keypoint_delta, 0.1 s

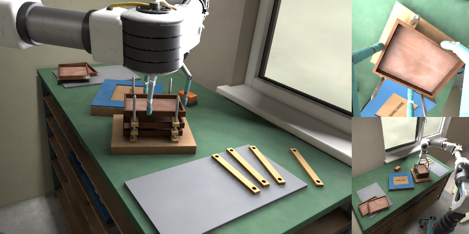R -15 365 842, -2 100 -2, -99 -2 -15, 142, tips 0 -71 200, 69 41 200, -71 42 200. Base. Camera 1290, 4 44 90, 100 -8 0

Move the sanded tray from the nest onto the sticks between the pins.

R500512499486501499516501504t501502501i477496502m523495503 B500500500
